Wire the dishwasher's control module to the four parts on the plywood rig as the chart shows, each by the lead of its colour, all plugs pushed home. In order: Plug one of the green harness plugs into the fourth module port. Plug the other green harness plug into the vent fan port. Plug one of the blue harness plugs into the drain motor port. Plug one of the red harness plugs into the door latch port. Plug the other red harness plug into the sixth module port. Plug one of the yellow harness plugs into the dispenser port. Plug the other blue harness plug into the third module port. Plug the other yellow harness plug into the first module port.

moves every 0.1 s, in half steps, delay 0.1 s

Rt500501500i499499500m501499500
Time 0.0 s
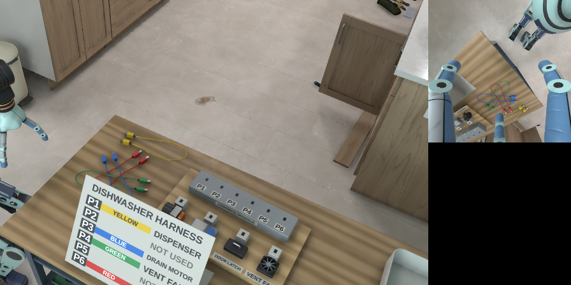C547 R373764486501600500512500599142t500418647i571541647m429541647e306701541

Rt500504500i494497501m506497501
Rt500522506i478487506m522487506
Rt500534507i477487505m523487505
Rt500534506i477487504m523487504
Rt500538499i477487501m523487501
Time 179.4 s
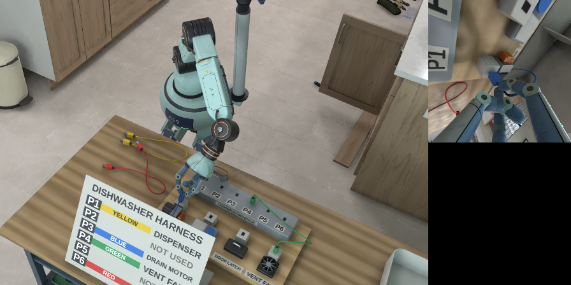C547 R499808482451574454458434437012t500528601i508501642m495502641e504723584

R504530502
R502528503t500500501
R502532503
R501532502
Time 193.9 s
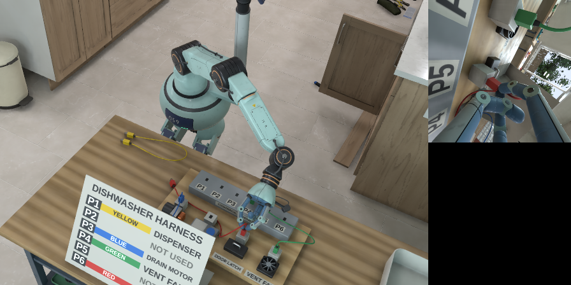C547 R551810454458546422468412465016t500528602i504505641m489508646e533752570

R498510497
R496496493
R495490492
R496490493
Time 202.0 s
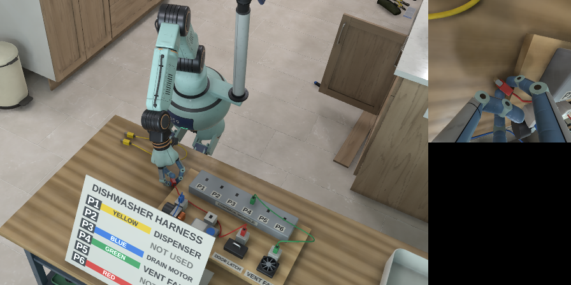C547 R487828509522594474560466428023t500529603i518510647m492504642e483717594

Rm518493488
R500500500m516497490
Ri489496496m509502496
Ri491493496m499508504
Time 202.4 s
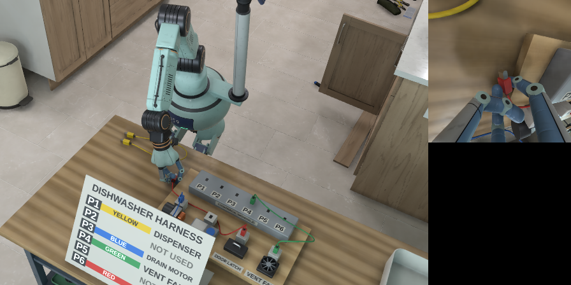C547 R487828509522594474560466428021t500528603i516510648m504494633e483717594

Rt500500499i496492498m493509508
Rt500500498i498491498m492510508
hold
hold
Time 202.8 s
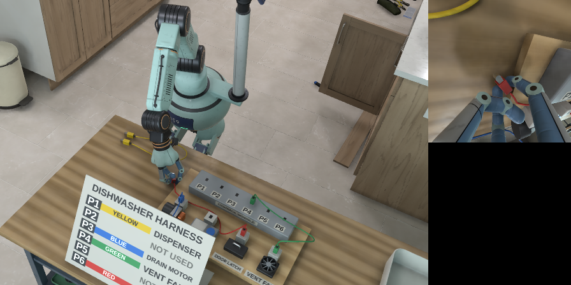C547 R487828509522594474560466428019t500528601i519508649m497497638e483717594

Rt500500501m503503500
Ri493498499m510496494
Ri492500499m513493491
Rt500500501i491501499m514492489
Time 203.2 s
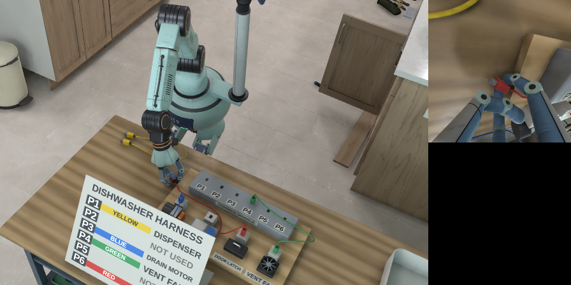C547 R487828509522594474560466428019t500529602i520504649m497500640e483717594

Ri489499497
Rm506500496
hold
hold
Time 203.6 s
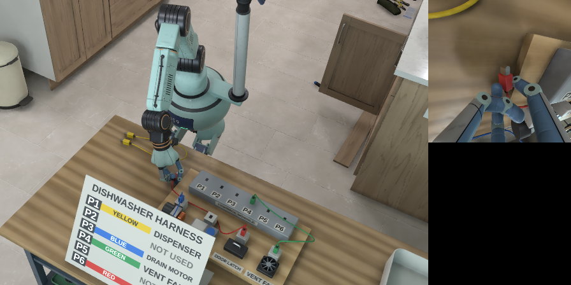C547 R487828509522594474560466428022t500528603i517508650m505492632e483717594

R494498501502492496500
R487496501504482491500
R479496501505470485500
R474500504506460480500
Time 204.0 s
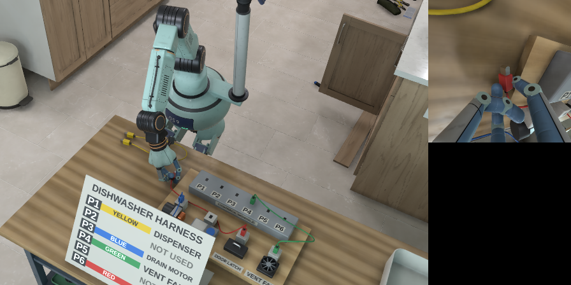C547 R486828509529593478565464433022t500529603i517509650m505492632e481718593

R470504505508456476500
R469506503510452475500
R471510502508454476500
R472512504508458479500
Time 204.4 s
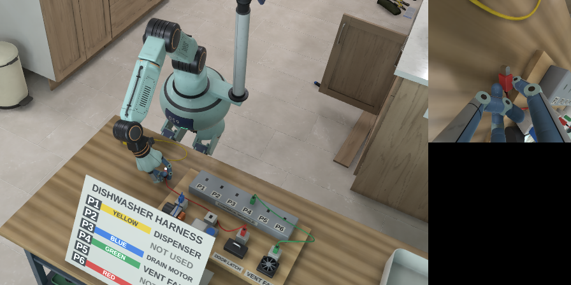C547 R480828511548587497577456455022t500529603i517509650m505492632e474727584

R479512504508466483500
R488510503506476487500
R494508501503488493500
hold
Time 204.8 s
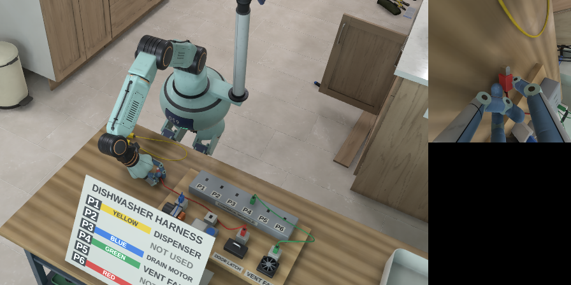C547 R476830512557581513580448471022t500529603i517509650m505492632e468739576

hold
hold
Ri499500500m486507511
Ri499500500m481510513
Ri500499500m481510513
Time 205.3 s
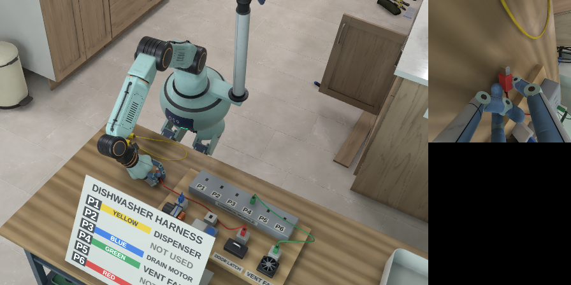C547 R476831512557581514580448471021t500529603i517509650m504493633e468740575

Ri499497499m481511511
Rt500500499i498496498m480511510
Rt500500498i497495497m479509509
Ri496496497m477507508
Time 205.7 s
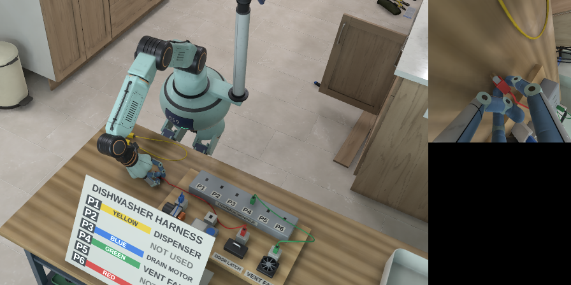C547 R476830512557581513580448471021t500529602i518509650m493501641e468739575

R502506499t500499500i496499498m474504507
Rt500500501i499502501m472500506
Ri501503502m470497505
R501510497500500500500t500500501i502502502m470497504
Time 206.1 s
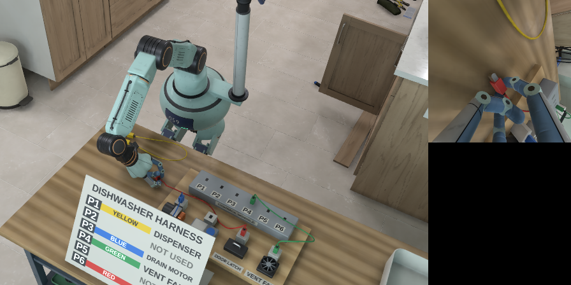C547 R476829512557581513580448471024t500528601i514506648m485507644e468739576

Rm470497504
Rm470497503
R502512496m470496503
Rm472496503
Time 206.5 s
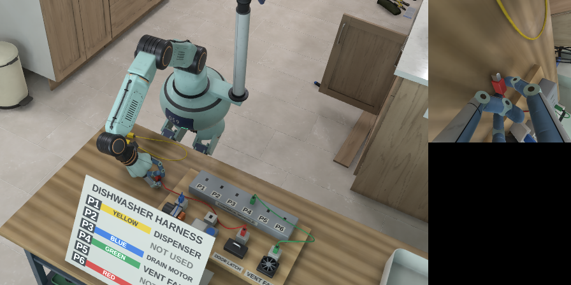C547 R476829512557581513580448472029t500528602i516508650m480508645e468739576

Rm475494502
Rm478492502
R502500496512504511500m480491502
R504486495523508526500m484489502
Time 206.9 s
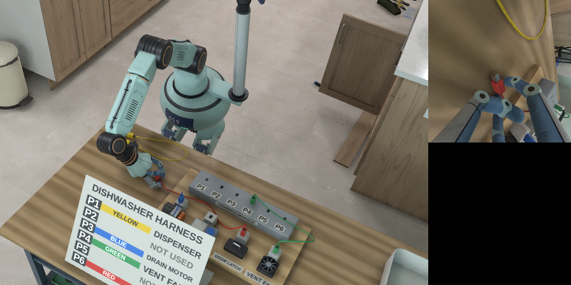C547 R476829512557581513580447472030t500528602i516508650m478507644e468739576

R506478494534514540500m489489502
R506476494539520551500m499495502
R506476494539524558500m512504502
R507476496534528561500i502502499m514510500
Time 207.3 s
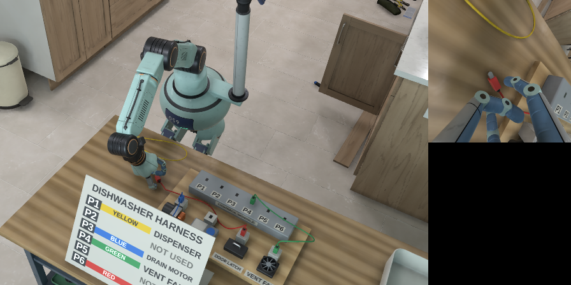C547 R476825512537589527586478455038t500528602i516508650m465497647e474739574

R507478496527530566500i503502498m511511499
R508480495521530567500i503503497m505508498
R509480492514530567500m502505499
R510480489508530566500
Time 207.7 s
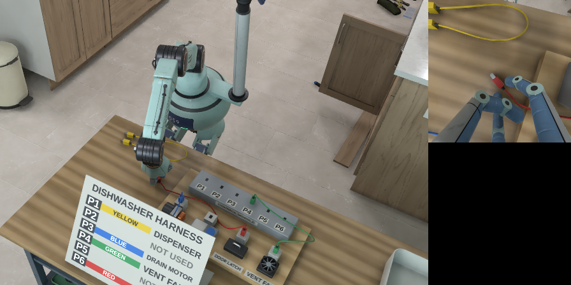C547 R476820511502591541573527437031t500528602i518510648m480509647e484742569

R517490482502524553500
R522504475497514537500
R516522480498506520500i501500500
R506536491503502508500
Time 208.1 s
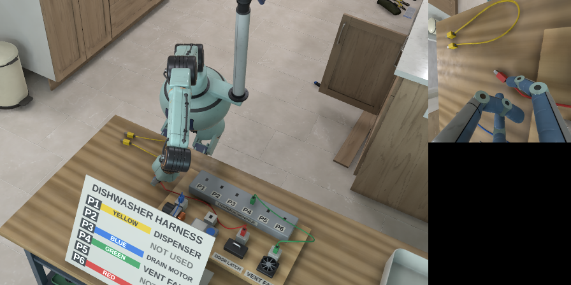C547 R479817507475585546544552427033t500528602i519511647m480511647e493748564

R501528497
R500512500
hold
hold
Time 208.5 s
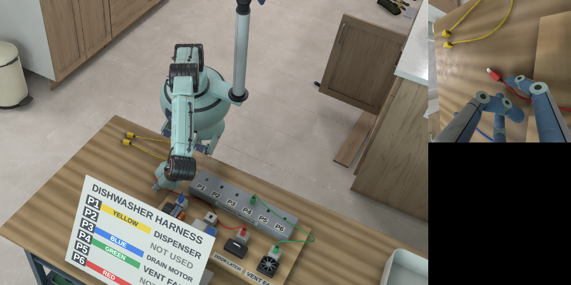C547 R480823506472584547542555427033t500528602i520511647m480511647e494753562

hold
hold
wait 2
Ri495497500m505498500
hold
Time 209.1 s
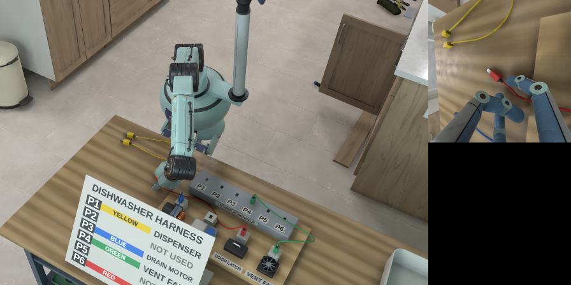C547 R480822506473584547542554427033t500528602i520511647m480511647e494752562

hold
hold
hold
hold
hold
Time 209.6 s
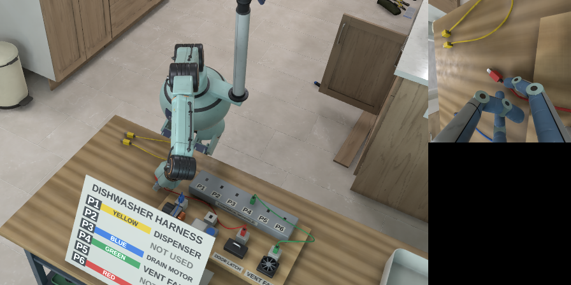C547 R480822506473584547542554427026t500528602i515508647m485509647e494752562

hold
hold
R496506505503500501500
R494512509506500501500
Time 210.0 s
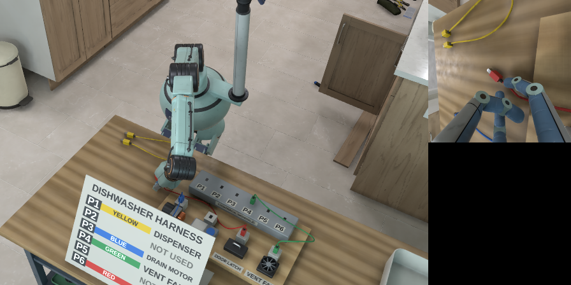C547 R480823506473584547542554427026t500528602i515508647m485509647e494752562

R493514511506500501500
R495514510504500502500
R497512507
R499514503
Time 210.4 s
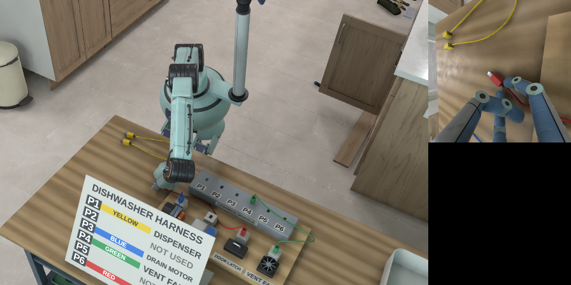C547 R478826509471582550541558429026t500528602i515508647m485509647e494753562

R500512500
R500508500
hold
hold
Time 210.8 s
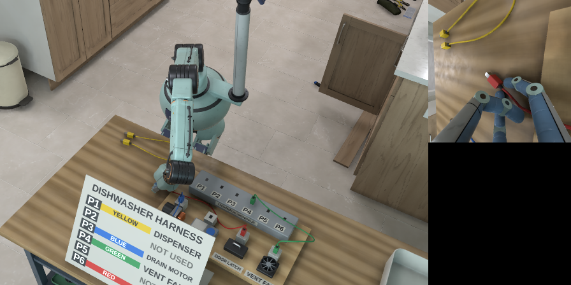C547 R478828509471582550541558429026t500528602i515508647m485509647e494754561

hold
hold
Ri492496500m508495500
Ri481489488m519489488
Ri481489488m519489488
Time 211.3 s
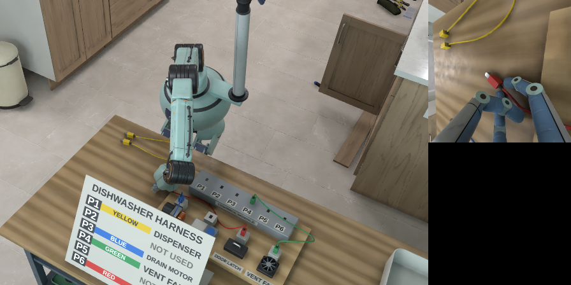C547 R478828509471582550541558429024t500528602i514508647m486508647e494754561

Ri483491488m517490488
Ri480494486m520494486
Ri478498486m522498486
hold
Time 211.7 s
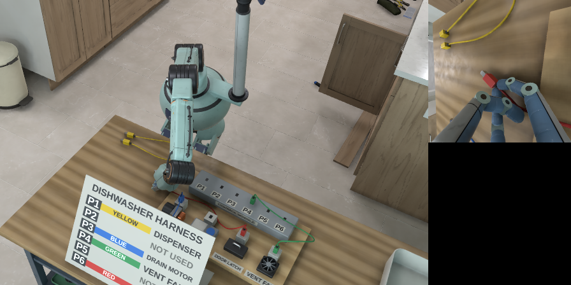C547 R478828509471582550541558429014t500528602i508498643m492498642e494754561

Rt500500499
hold
hold
R508464490493500500500
R521426480483498503500
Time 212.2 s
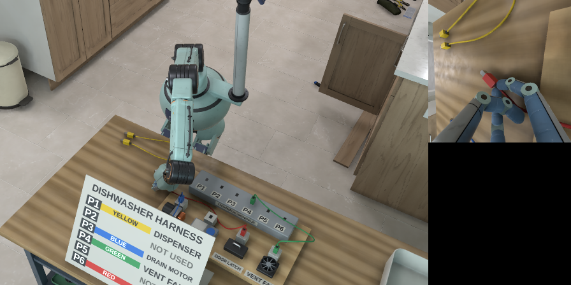C547 R478828509471582550541558429014t500528601i508499642m492498642e494754561

R537400477471500511500
R552394477461504520500
R563394477454508524500
R571402477449512525500
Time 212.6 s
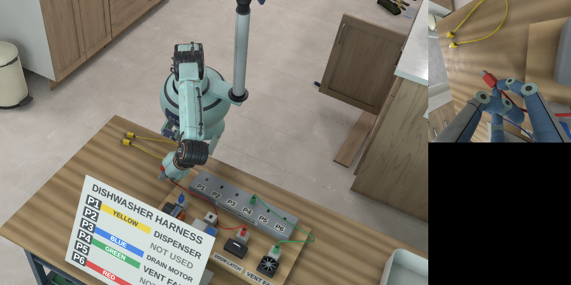C547 R485809504465588533536545418014t500528601i508499642m492498642e498741568

R583414474446512522500
R592430470443512519500
R602450467442512513500
R610466464440512507500
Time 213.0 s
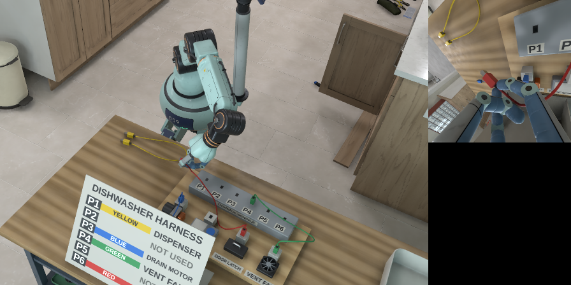C547 R503790497452587501523514404014t500528601i508499642m492499642e507729579

R612478465440512502500
R614486464440510498500
R616496463441508492500
R615502461442508487500
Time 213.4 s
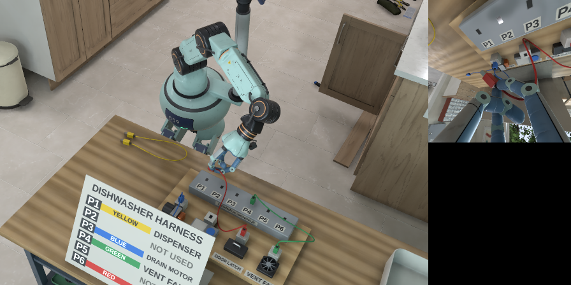C547 R527784488448579468514471405014t500528601i508499642m492498642e518727584

R615504461445506480500
R615506461447504476500
R617508460450504473500
R614514459456502471500
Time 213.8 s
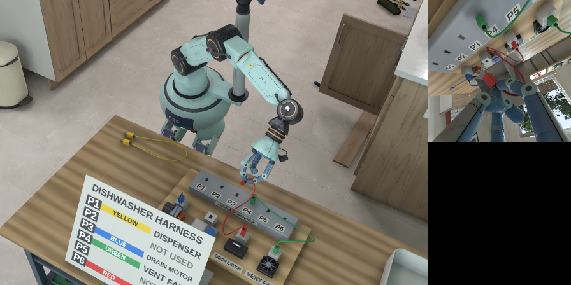C547 R552783479455567441502434424013t500528602i508499642m492498642e528730584

R614522459460498471500
R608532461466498472500
R581554471478498481500
R553576479
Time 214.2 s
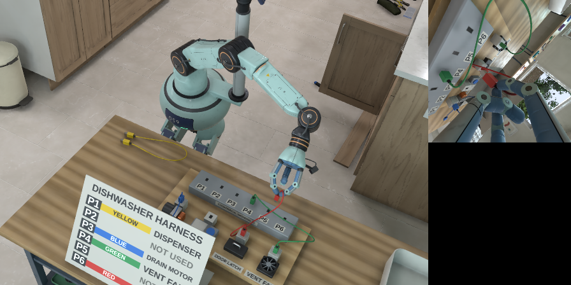C547 R577787470467555424485417446013t500528601i508499642m492498642e540741582

R523572488
R507558496502498503500
R499530498
hold
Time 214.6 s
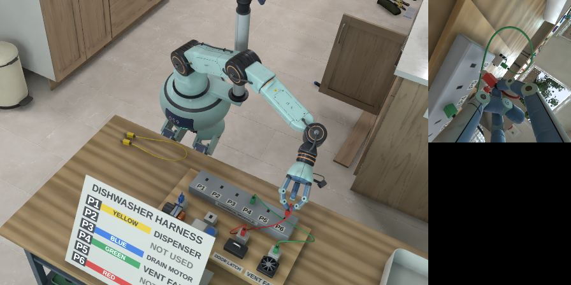C547 R585801468469554422483416449013t500528601i508499642m492498642e545750579

hold
R498500501
hold
hold
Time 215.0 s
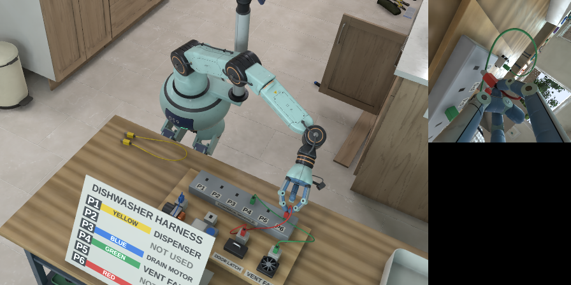C547 R584802467469554422484416449013t500528601i508499642m492498642e545751578

hold
R502508503505498504500
R501514506507496507500
R500514504
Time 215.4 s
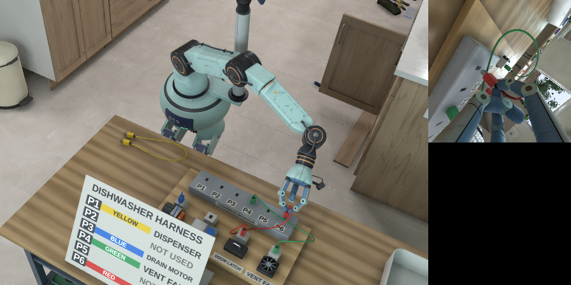C547 R584803468469555422486417447013t500528601i508499642m492498642e546751578

R501510502
R500510500
R500510500
R500508500
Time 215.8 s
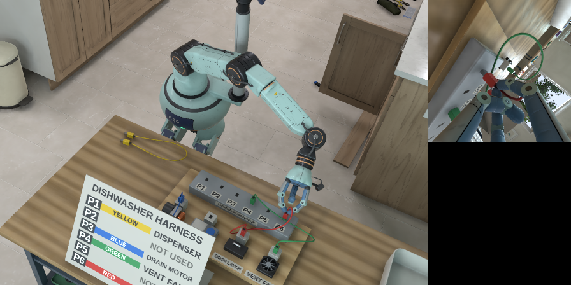C547 R585806468469555423487417446013t500528602i508499642m492498642e546752578

R500508500
R501510502
hold
R500506500
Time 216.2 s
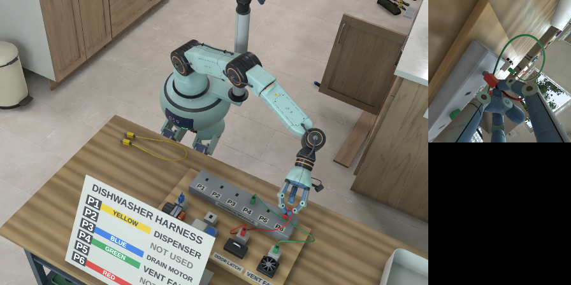C547 R585807469469555423487417446013t500528601i508501643m492500642e546752578

hold
hold
R500506500
hold
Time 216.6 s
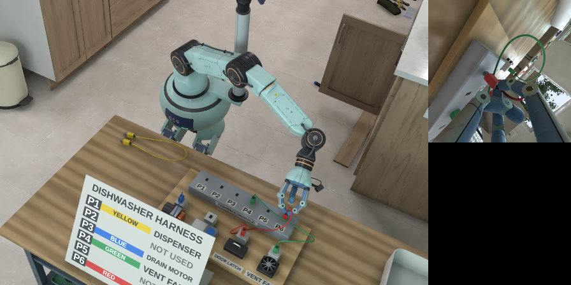C547 R585807469469555423488417446013t500528602i508501643m492500642e546752578

hold
R500508500
R501514502
R502518503
R502520503
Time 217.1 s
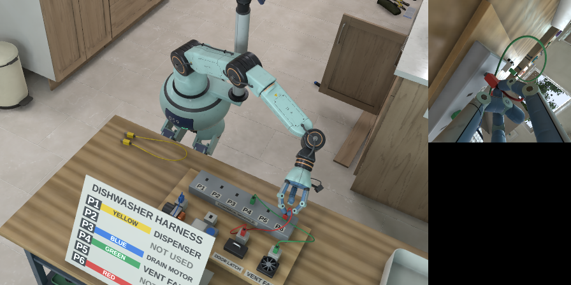C547 R585808469469555422487417446014t500528601i508502643m492501642e546752578

R502526503
R502530503
R504532502t500500501
R502530503
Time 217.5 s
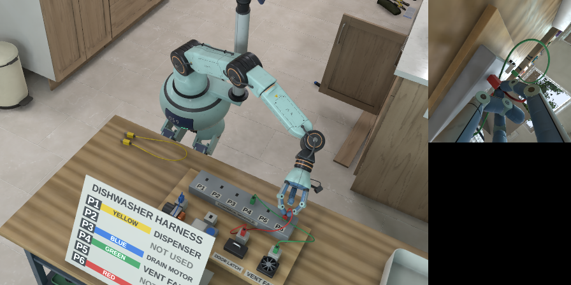C547 R585810470469554422487416447016t500528601i508506644m492506643e547752578

R502528503
R502522499t500500499
R500508496
R497494492
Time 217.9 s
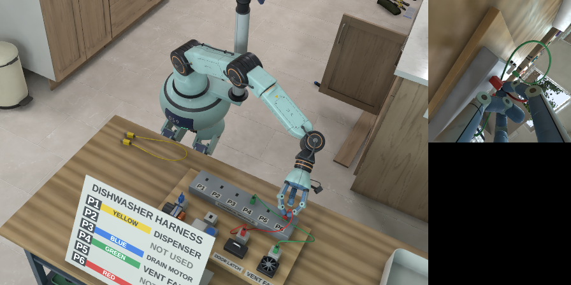C547 R585811470468554422488416447020t500528602i508510644m491509644e547753578

R497488492
R499488494
hold
R500496500
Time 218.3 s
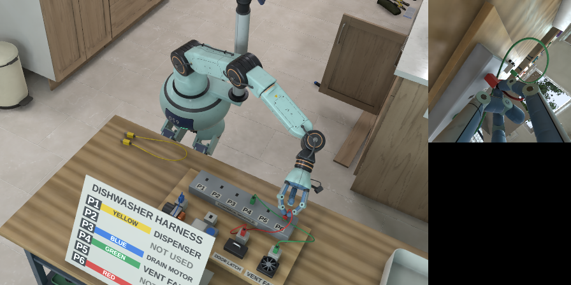C547 R585809469468555423488417446013t500528601i508501643m492501642e546753578

hold
hold
Rt500500501i498502498m502502498
Rt500501500i509505499m491505499
Rt500500499i509506499m491506499
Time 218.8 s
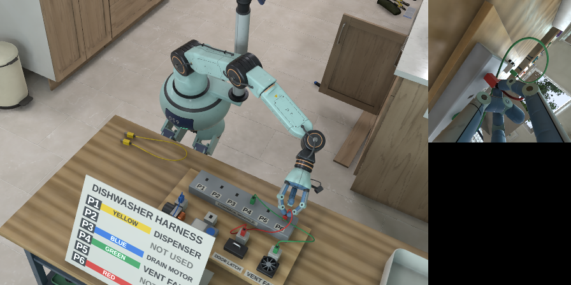C547 R585809469469555423488417446014t500528602i508501643m492500642e546753578

Rt500500499i509506498m491506498
R500500500i506505503m494505503
Rt500500501i501503504m499503505
Ri497501503m503501503
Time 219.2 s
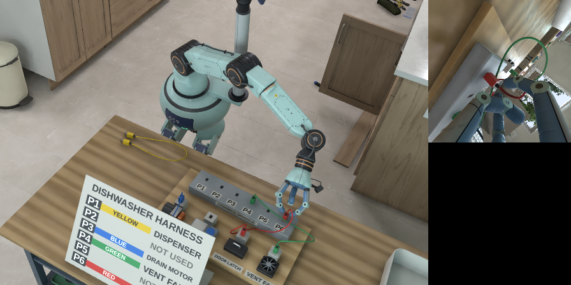C547 R585809469469555423487417446028t500528601i518507641m483507641e546752578

Ri496500503m503500503
Rt500500501
Rm501500502
hold
